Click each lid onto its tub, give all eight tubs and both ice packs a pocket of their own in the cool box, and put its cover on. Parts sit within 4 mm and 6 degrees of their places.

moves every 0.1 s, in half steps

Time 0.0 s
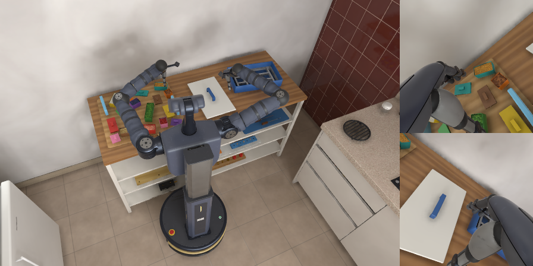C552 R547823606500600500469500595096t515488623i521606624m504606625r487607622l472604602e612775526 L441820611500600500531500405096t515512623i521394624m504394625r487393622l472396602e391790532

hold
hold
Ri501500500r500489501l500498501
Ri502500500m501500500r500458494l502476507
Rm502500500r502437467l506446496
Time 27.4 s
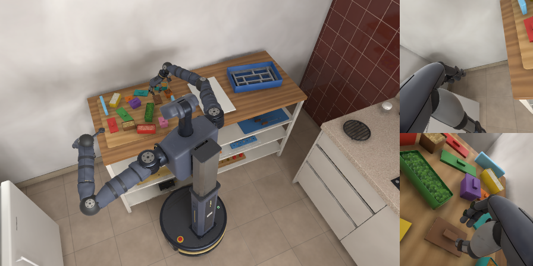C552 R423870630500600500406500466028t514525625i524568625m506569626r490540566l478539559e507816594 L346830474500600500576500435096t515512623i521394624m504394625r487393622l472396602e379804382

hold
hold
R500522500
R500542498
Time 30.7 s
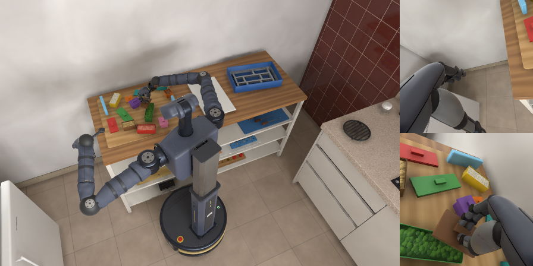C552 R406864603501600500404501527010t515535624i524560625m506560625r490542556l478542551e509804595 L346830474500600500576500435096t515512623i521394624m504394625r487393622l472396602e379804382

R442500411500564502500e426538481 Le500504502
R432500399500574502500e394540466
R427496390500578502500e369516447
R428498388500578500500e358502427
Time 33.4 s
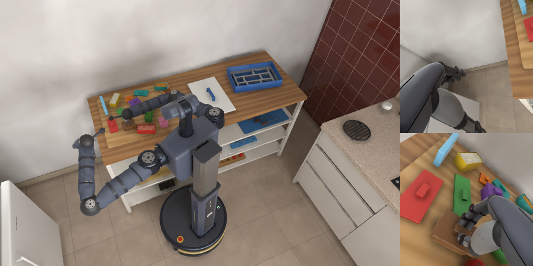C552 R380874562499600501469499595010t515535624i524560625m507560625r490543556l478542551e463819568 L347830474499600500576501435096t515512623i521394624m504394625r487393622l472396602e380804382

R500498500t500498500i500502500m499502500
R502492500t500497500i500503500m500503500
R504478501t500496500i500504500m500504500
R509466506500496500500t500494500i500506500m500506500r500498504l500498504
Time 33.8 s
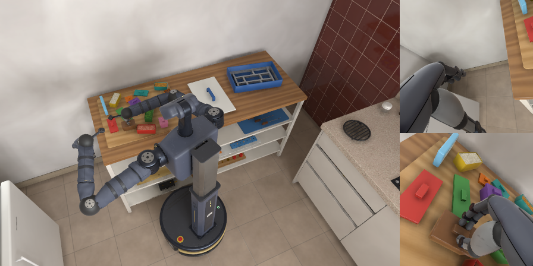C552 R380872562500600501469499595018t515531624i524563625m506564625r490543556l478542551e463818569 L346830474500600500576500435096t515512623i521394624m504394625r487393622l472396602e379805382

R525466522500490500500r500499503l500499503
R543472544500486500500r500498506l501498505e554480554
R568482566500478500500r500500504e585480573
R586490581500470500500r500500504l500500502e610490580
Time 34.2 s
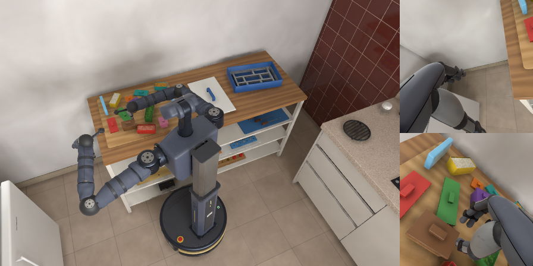C552 R389866571500600501459499591027t515526624i524568625m506568625r490541562l479539556e475814580 L346830474500600500576500435096t515512623i521394624m504394625r487393622l472396602e380804382

R594492589498468500500r500500502l500500502e627494574
R596492591498468500500r500500502e634492561
R594494591500468500500r500500502l501499502e638490548
R594494589500466500500l500500502e636490533
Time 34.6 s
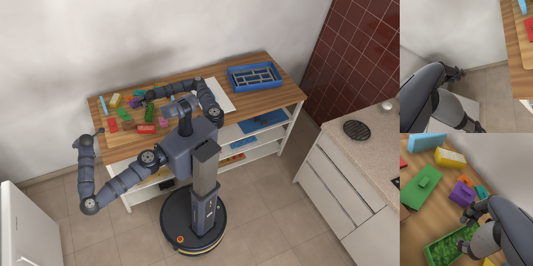C552 R407865588500600501440499580027t515526624i524568625m506568625r490541564l478539558e503813593 L346830475500600500576500435096t515512623i521394624m504394625r487393622l472396602e380804382

R596494589498466500500r500499501e630488520
R596492591498468500500r500499501l500500501 Le500498500
R596492591500468500500
R594492591500468500500
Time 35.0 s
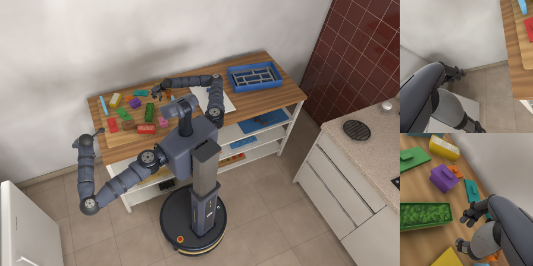C552 R430863610500600500420500560027t515526624i524568625m506568625r490540566l478539560e531810596 L346830475500600500576500435096t515512623i521394624m504394625r487393622l472396602e379804382

R594496591500468498500
R592494589500468500500
R582494579500470500500
R568496564500476500500
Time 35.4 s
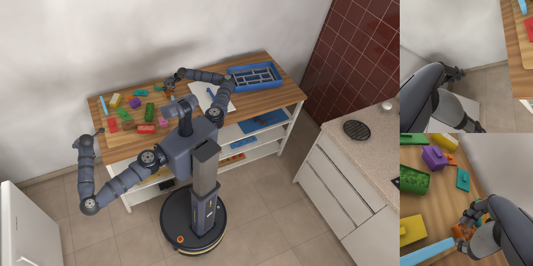C552 R450862629500600500409500541027t515526624i524568625m506568625r490540566l478539560e547810593 L346830474500600500576500435096t515512623i521394624m504394625r487393622l472396602e380804382

R544496542500484500500
R521498520500490498500
R507500507
hold
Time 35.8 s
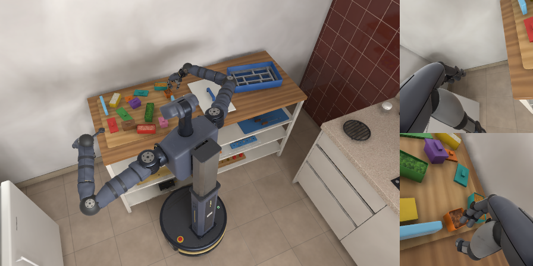C552 R456861635500600500406500533027t515526624i524568625m506568625r490540566l478539560e550810592 L346830474500600500576500435096t515512623i521394624m504394625r487393622l472396602e380804382

hold
hold
hold
hold
R498500498
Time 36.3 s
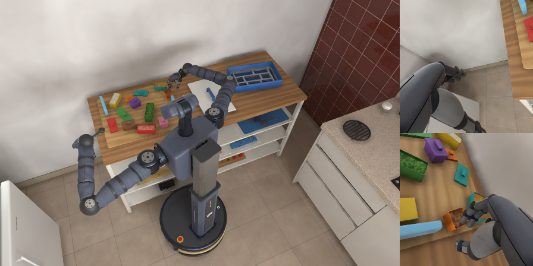C552 R456861635500600500406500533027t515526624i524568625m506568625r490540566l478539560e550810592 L346830474500600500576500435096t515512623i521394624m504394625r487393622l472396602e380804382

hold
hold
hold
B500500503
B500500511
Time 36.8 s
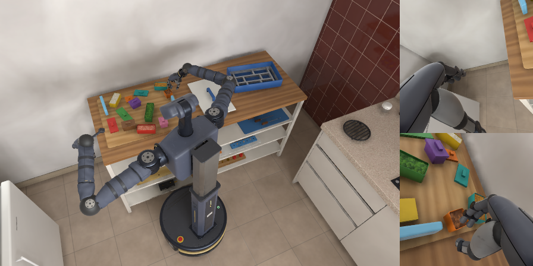C552 R456861635500600500405500533027t515526624i524568625m506568625r490540566l478539560e549810592 L346830474500600500576500435096t515512623i521394624m504394625r487393622l472396602e380804382

B500500523
R496498497 B500500535
L499500496 B500500546
R496498497 B500500556
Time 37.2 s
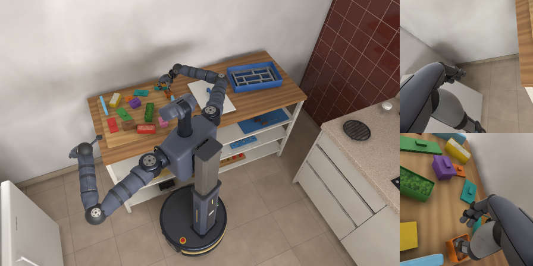C552 R436861629500600500402500521027t515526624i524568625m506568625r490540566l478539560e537810597 L346830457500600500583500445096t515512623i521394624m504394625r487393622l472396602e388804371

R498500498 B500500564
L500500498 B500500570
B500500574
B500500576
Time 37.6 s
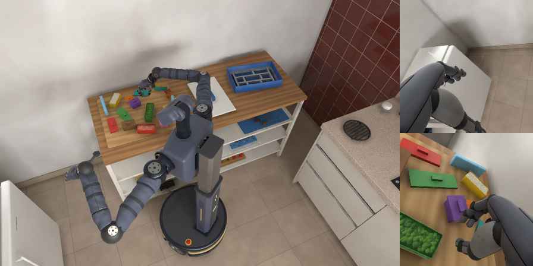C552 R401861613500600500400500500027t515526624i524568625m506568625r490540566l478539560e508810603 L351830425500600500593500464096t515512623i521394624m504394625r487393622l472396602e410804351

L500500498 B500500577
R500500500 B500500576
B500500573
B500500568
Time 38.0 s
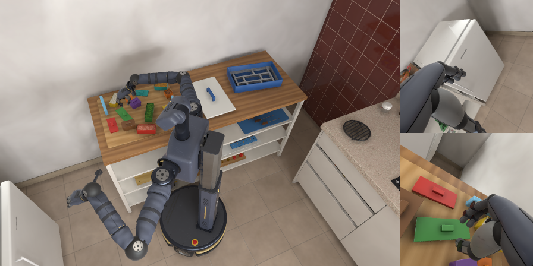C552 R373861591501600500402501480027t515526624i524568625m506568625r490540566l478539560e475810603 L361830397500600500599500483096t515512623i521394624m504394625r487393622l472396602e438804335

B500500561
B500500552
L500500502 B500500542
R502500502 L499500504 B500500531
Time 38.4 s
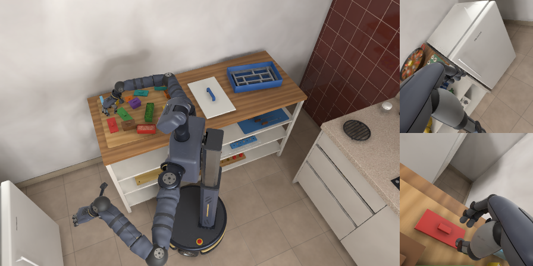C552 R353861568501600500407501463027t515526624i524568625m506568625r490540566l478539560e453810598 L375830375500600500600500501096t515512623i521394624m504394625r487393622l472396602e459804328

B500500519
R501500504 B500500508
R503500505 L499498504
hold
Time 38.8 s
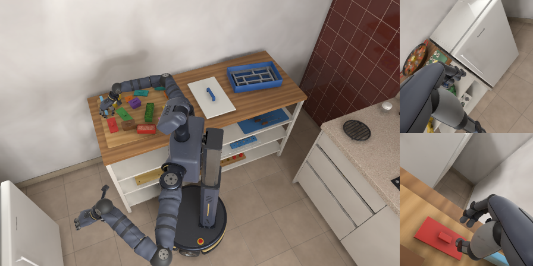C552 R351861566500600500408501461027t515526624i524568625m506568625r490540566l478539560e449810597 L377830373500600500600500503096t515512623i521394624m504394625r487393622l472396602e464804327

hold
hold
R500516498
R500536500
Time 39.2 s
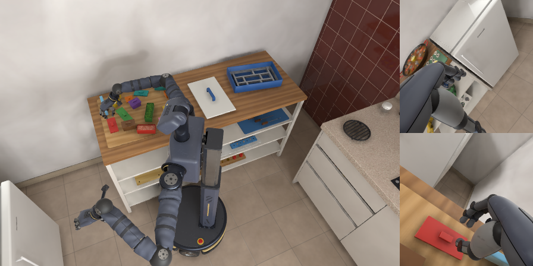C552 R351864566500600500408500461027t515526624i524568625m506568625r490540566l478539560e449811597 L377830373500600500600500503096t515512623i521394624m504394625r487393622l472396602e463804327

R498558500
R498570500
R500572500500500502500
R500564500
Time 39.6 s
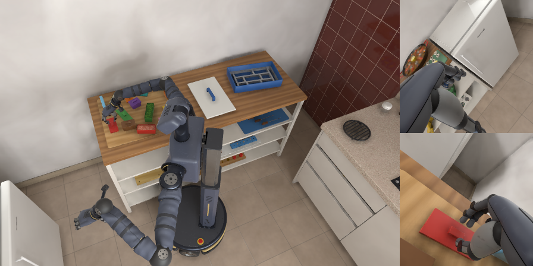C552 R351878566500600500408500461027t515526624i524568625m506568625r490540566l478539560e448816596 L376830373500600500600500503096t515512623i521394624m504394625r487393622l472396602e463804327

R500544500
R500524500
R500510500
hold
R500502500t501500501
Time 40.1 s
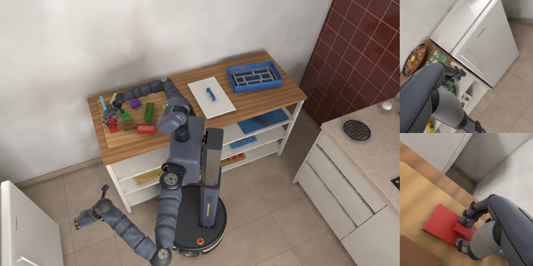C552 R350883566500600500408500461027t515526624i524568625m506568625r490540566l478539560e447818595 L377830373500600500600500503096t515512623i521394624m504394625r487393622l472396602e463804327

hold
Rt501502500i500496500m500496500
Rt500511500i500489500m500488500
Rt501507498i499498499m500498499
Rt502519495i498493498m500494497r500500497l501501498
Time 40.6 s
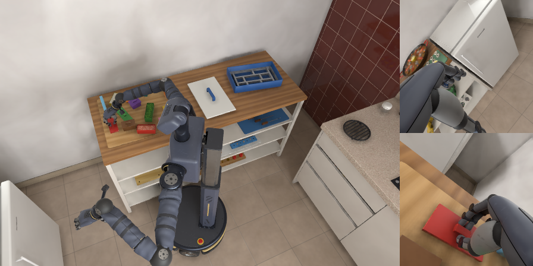C552 R351883566500600500408500461015t515533624i524562625m506563625r490540566l478539560e447818595 L377830373500600500600500503096t515512623i521394624m504394625r487393622l472396602e463804327

Rt503525490i498490496m500491495
Rt503524490i498488496m500489495r500500497l501500497
R500498500t503524490i498487496m499488495r500500497l500500497
R500486500r500500497
